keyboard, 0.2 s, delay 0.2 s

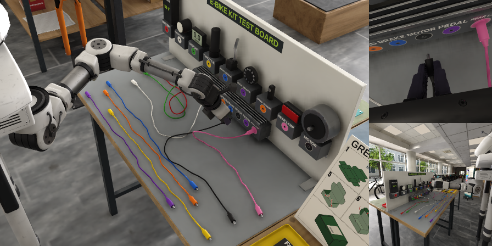R 148 979 1112, 43 87 26, 53 -1 -85, 12. Base. Camera 1036, 0 67 75, 100 0 0

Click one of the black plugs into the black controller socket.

> d10 w7 x12
